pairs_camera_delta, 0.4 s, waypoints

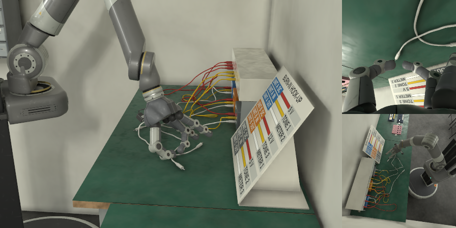R 19 118 1172, 37 93 8, 67 -33 67, 15, tips 0 -20 158, 30 125 156, 0 18 161, -30 125 156. Base. Camera 560, 0 -94 -35

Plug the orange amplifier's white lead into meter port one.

position x=+5 y=+3 z=+0 rotation rx=+1.1 ry=+13.6 rz=+6.8 grip=+1 thumb thumb_x=+0 thumb_y=+0 thumb_z=+0 index index_x=+0 index_y=+0 index_z=+0 middle middle_x=+0 middle_y=+0 middle_z=+0 ring ring_x=+0 ring_y=+0 ring_z=+0 | base forward=+0 left=+0 turn_left=+0.0
